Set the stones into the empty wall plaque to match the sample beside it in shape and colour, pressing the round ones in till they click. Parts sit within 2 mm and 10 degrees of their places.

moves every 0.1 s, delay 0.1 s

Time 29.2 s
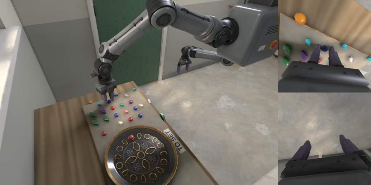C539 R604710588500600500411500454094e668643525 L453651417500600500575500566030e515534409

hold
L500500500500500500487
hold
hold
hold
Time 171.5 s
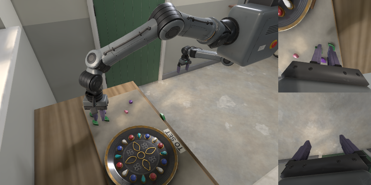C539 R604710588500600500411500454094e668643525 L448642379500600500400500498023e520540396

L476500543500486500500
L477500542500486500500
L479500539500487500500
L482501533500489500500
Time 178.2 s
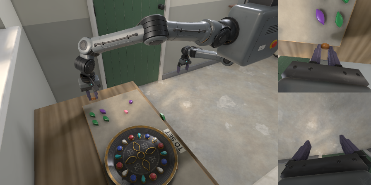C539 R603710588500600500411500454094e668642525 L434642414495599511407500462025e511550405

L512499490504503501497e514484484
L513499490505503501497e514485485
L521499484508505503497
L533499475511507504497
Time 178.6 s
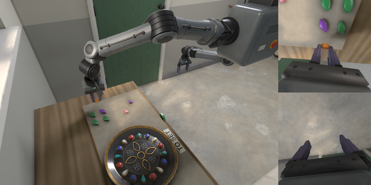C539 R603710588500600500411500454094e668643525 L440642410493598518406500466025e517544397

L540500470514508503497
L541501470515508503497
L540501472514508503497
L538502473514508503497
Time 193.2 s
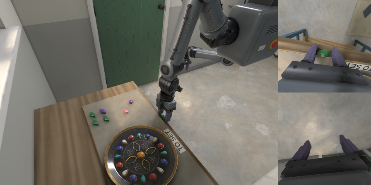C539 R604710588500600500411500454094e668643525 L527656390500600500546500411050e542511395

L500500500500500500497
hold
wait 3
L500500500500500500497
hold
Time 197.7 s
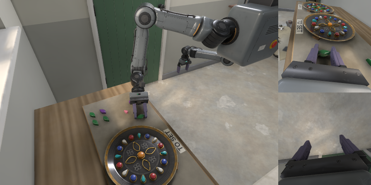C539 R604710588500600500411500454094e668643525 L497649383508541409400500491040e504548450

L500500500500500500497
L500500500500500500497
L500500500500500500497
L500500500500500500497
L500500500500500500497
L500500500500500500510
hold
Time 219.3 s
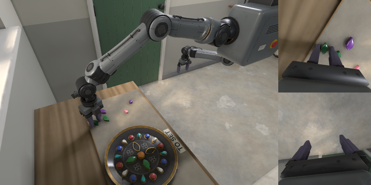C539 R604710588500600500411500454094e668642525 L442651379500600500565500576032e511546408

hold
hold
hold
L500497500500500500497
L500491500
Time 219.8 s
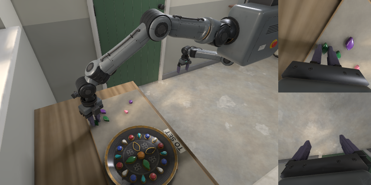C539 R604710588500600500411500454094e668642525 L442651379500600500565500576022e511546408

L502484498500498500500
L508480494500493500500
L517481490500488500500
L528487483500484500500
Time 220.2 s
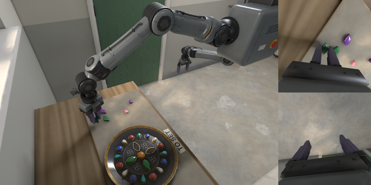C539 R603710588500600500411500454094e668642525 L444644377500600500559500580022e513540407

L536493479500482500500
L540497476500480500500
L542499475500480500500
L542500475500480500500e524485479
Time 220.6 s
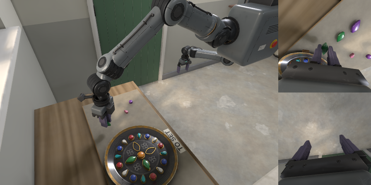C539 R604710588500600500411500454094e668642525 L458641369499600500538500592022e521530401

L542500475500479499500
L542500476501480499500
L541500476500480500500
L541500475500480500500
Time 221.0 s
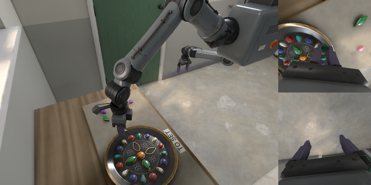C539 R604710588500600500411500454094e668642525 L479641357500600500504500600022e532524393

L541500475500480499500
L541501476500480499500
L538503478500481500500
L532506481500484500500
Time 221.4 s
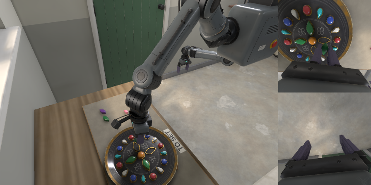C539 R604710588500600500411500454094e668642525 L497642346500600500473500596022e542520386

L525508486500487500500
L515509491500491500500
L508508495500495499500
L503504498500498499500
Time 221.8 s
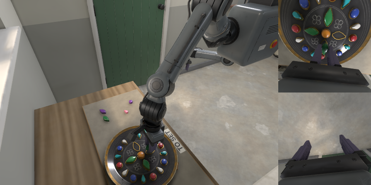C539 R604710588500600500411500454094e668642525 L506646341500600500457499590022e548521381

hold
hold
L500505500500500500490
L499510500500500500490
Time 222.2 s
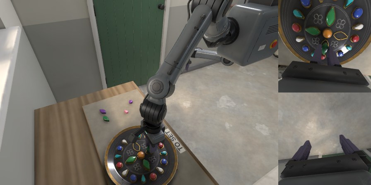C539 R604710588500600500411500454094e668642525 L507646341500600500456500590022e548522381

L499510500500500500490
L500508500
L500507499
L500506500
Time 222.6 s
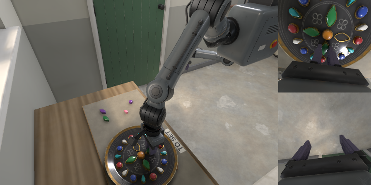C539 R604710588500600500411500454094e668642525 L507650341500600500456500590022e547524379

L500502500
L500501500
hold
hold
L500500500
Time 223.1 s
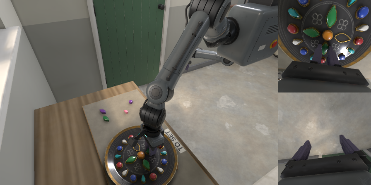C539 R604710588500600500411500454094e668642525 L507651340500600500456500590022e547525379

hold
hold
hold
L500500500500500500510
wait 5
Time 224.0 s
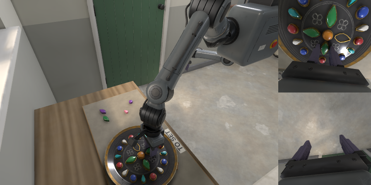C539 R604710588500600500411500454094e668642525 L507651340500600500456500590032e547525379

hold
L500494500
L500488501500501500500
L494484505500505501500
L486483511500511501500
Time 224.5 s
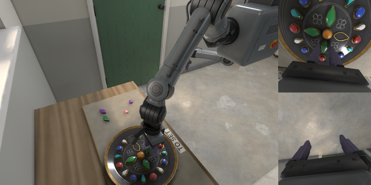C539 R604710588500600500411500454094e668642525 L506647341500600500457500590032e547523380

L477487520500516500500
L469493527500519499500
L464497531500521500500
L463499532500522500500
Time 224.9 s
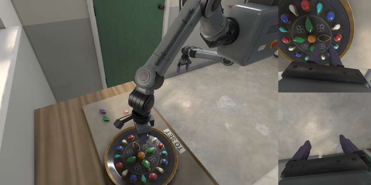C539 R604710588500600500411500454094e668642525 L495643350500600500481500598032e543519386

L462500532500523500500
L462500532500523500500
L462500532500523500500
L461500532500523500500
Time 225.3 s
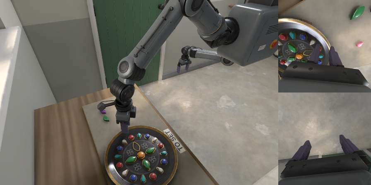C539 R604710588500600500411500454094e668642525 L478642364500600500517500599032e533521394

L462500532500522500500
L464501531500521501500
L468503528500519501500
L473505523500516500500
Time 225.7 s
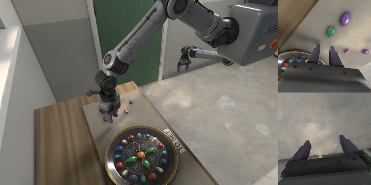C539 R603710588500600500411500454094e668642525 L462643378500600500548500588032e523525403

L481507516500512500500
L488508510500508500500
L494506505501505500500
hold
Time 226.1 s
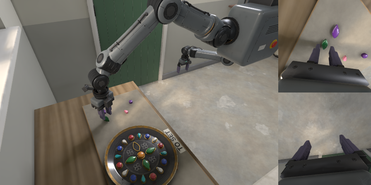C539 R604710588500600500411500454094e668642525 L454646385500600500562500579032e518530407

L500500500500500501500
hold
hold
L499507500
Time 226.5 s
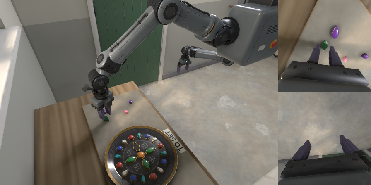C539 R604710588500600500411500454094e668642525 L454646385499600500562500578032e518530407

L499513500
L500514501
L499509501
L500505500
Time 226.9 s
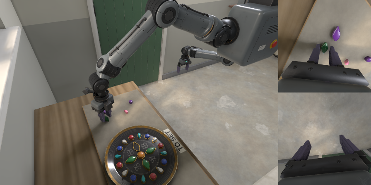C539 R604710588500600500411500454094e668642525 L454650385500600500562500578032e516533407

hold
hold
hold
L499500500500500500487
hold
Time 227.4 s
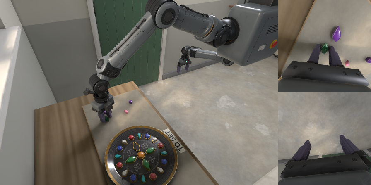C539 R604710588500600500411500454094e668642525 L454651385499600500562500578032e516534407

L500500500
hold
hold
hold
L500496500
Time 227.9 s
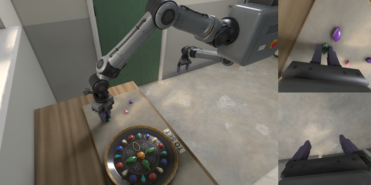C539 R604710588500600500411500454094e668642525 L454651385499600500562500578022e516534407

L500489500
L501484499500495500500
L503485497500487500500
L507487493500479499500
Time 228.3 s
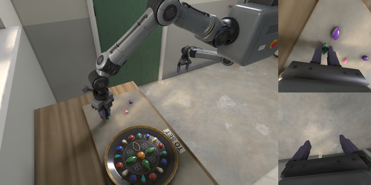C539 R603710588500600500411500454094e668642525 L454646385499600500558500582022e517531407

L511489489500473499500
L514491485500469500500
L517494482500467500500
L518497482500467500500
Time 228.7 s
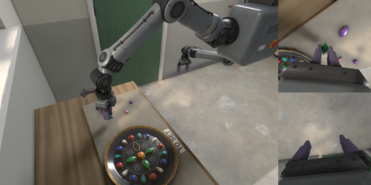C539 R603710588500600500411500454094e668642525 L458642380500600500525500597022e522527403

L518499482500467500500
L517500482500467499500
L517499482500466499500
L518500482500466500500
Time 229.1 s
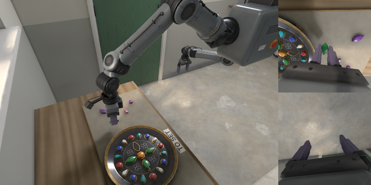C539 R604710588500600500411500454094e668642525 L467641371500600500468500595022e528526395

L518500481500467500500
L518500481500467500500
L517500482500466500500
L517500482500466500500
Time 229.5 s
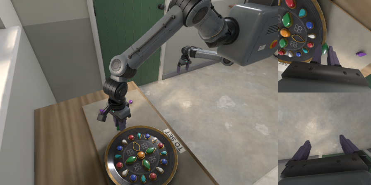C539 R604710588500600500411500454094e668642525 L475641363499600500425499566022e535526388

L518500482500467499500e518505482
L518500482500467499500e518506482
L517501482500466500500e517505485
L517502481500467500500
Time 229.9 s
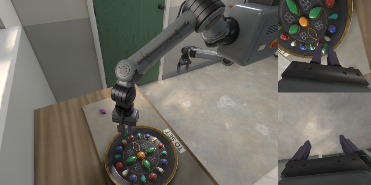C539 R604710588500600500411500454094e668642525 L483642355500600500402500520022e543528380

L517503483500468500500
L515505485500470500500
L512508487500474499500
L508508491500480499500
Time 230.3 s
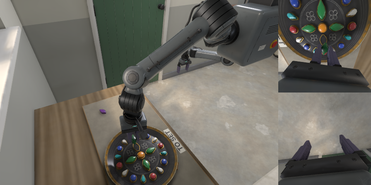C539 R604710588500600500411500454094e668642525 L490644348500600500404500473022e550531374

L505507495500486500500
L503504497499492500500
L501502499
hold
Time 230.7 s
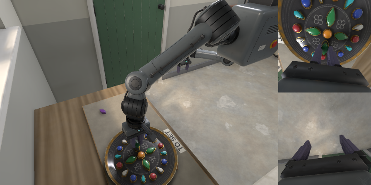C539 R604710588500600500411500454094e668642525 L492646346500600500410500456022e552534371

hold
hold
L499505500501500500490
L499509500
L500509500
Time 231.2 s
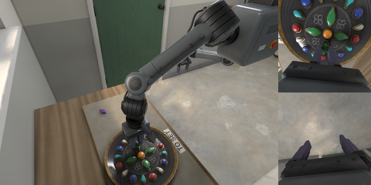C539 R604710588500600500411500454094e668642525 L492647346500600500410500456022e551535371

L500508499
L500507499
L500506500
L500503501
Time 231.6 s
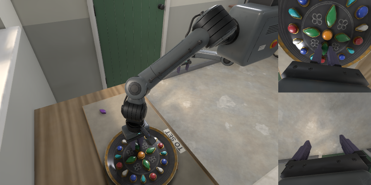C539 R604710588500600500411500454094e668642525 L492651346500600501410500456022e550537371

L500501500
hold
hold
hold
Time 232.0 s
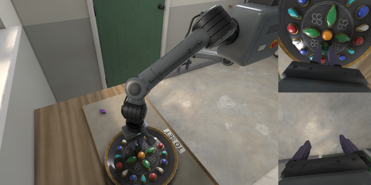C539 R604710588500600500411500454094e668642525 L492651346500600501410500456022e550537371

L500500500
hold
hold
hold
L500500500500500500510
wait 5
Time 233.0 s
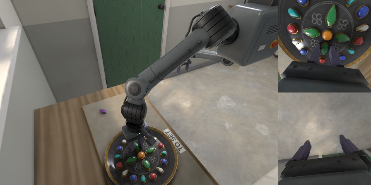C539 R604710588500600500411500454094e668642525 L492651346500600501410500456032e550537371

L500498500
L500493500
L501487500
L501480499
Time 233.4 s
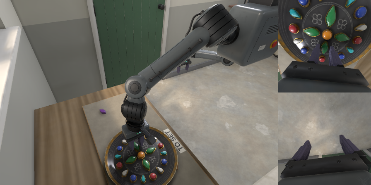C539 R604710588500600500411500454094e668642525 L492650346500600501410500456032e550536371

L501473497
L502467495
L503462493
L504459492500500500500
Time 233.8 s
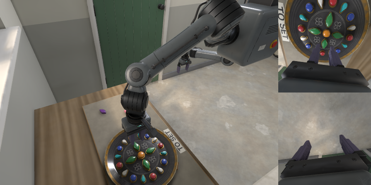C539 R604710588500600500411500454094e668642525 L492638344500600500410500456032e553529373

L505458491
L506458489
L505462490
L503473493
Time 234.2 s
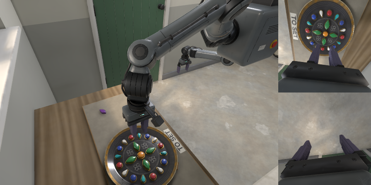C539 R604710588500600500411500454094e668642525 L495617340500600500410500456032e558520377

L502483495
L500487495500500500500e502499500
L500486495e509516484
L503486497e510523479
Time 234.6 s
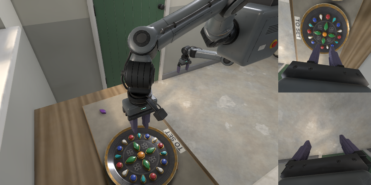C539 R604710588500600500411500454094e668642525 L495609337499600500410499456032e559516379

L505482496e506515488
L505470493e499502499
L504461492
L503459492
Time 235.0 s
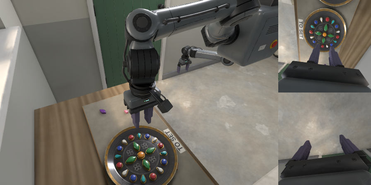C539 R604710588500600500411500454094e668642525 L497598335499600500410499456032e562522373

L503461493e488479521
L502467496e488480522
L501474498e490484520
L501481499e492489515
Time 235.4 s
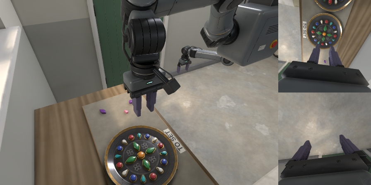C539 R603710588500600500411500454094e668642525 L498584333500600500410500456032e558514382

L501488499e495493509
L500495500
hold
hold
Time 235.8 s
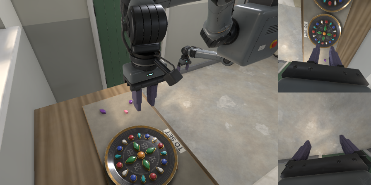C539 R604710588500600500411500454094e668642525 L498578332500600500410500456032e555510386

hold
hold
hold
hold
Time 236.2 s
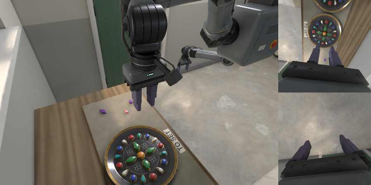C539 R604710588500600500411500454094e668642525 L498578332500600500410500456032e555510386

hold
hold
